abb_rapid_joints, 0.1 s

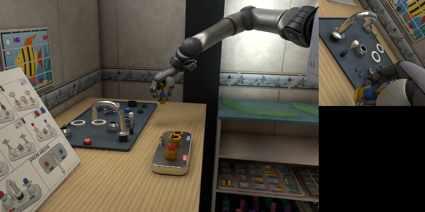R joints 129 79 33 114 56 45 -123, 485 -313 116, 0 0 -100, 99 -12 0, 20, tips 13 23 104, 20 54 105, 5 56 105, -9 36 47. Torso joints 825. Base. Camera 622 707 396, -12 -95 -29, -99 12 1
MoveAbsJ [128.8,79.4,33.2,114.0,56.3,44.7,-123.4], vmax, fine, tool0;
g_MoveTo 19.8;
Set_thumb [12.6,22.7,104.0];
Set_index [20.1,54.0,104.9];
Set_middle [5.5,56.2,104.9];
Set_ring [-8.9,36.4,46.7];
Set_torso [825.2];
Set_base [0.0,0.0,0.0];

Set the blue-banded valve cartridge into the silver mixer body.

MoveAbsJ [126.8,73.7,33.8,121.8,53.0,42.8,-119.8], vmax, fine, tool0;
g_MoveTo 4.8;
Set_thumb [13.6,41.9,97.7];
Set_index [18.4,45.2,102.0];
Set_middle [5.2,45.9,100.9];
Set_ring [-8.8,36.4,46.6];
